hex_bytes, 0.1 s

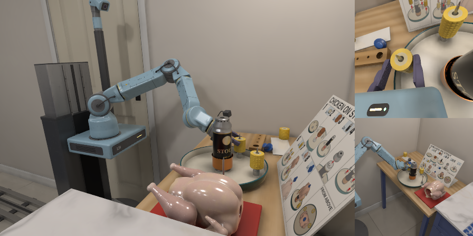R 213 323 790, 80 46 -38, -43 0 -90, 48. Base. Camera 401, -1 26 97, 100 5 0

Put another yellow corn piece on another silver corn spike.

800800800800800800302800800800
